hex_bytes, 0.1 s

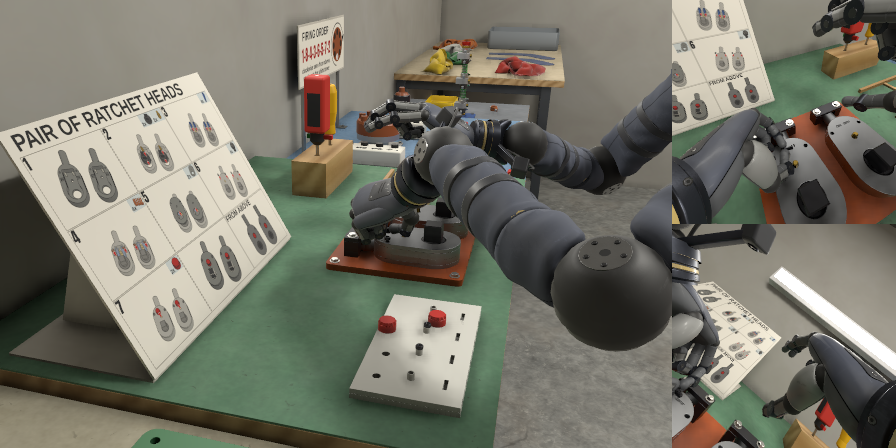R 82 275 1020, -87 48 6, -49 -87 -11, 87, tips 15 -4 124, 23 97 125, 6 97 125, -10 40 66, -21 39 60. L 77 379 922, 19 87 46, 93 0 -38, 0, tips 18 -36 106, 19 -55 108, 6 -44 67, -10 -42 60, -22 -40 54. Base. Camera 422, 0 37 93, 100 0 0

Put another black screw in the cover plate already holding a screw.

80080080080080080018380080080080080080080080080080080080080080080080D7FF7EA800800800FFF800800800800800800800800800800800800800800800800800800
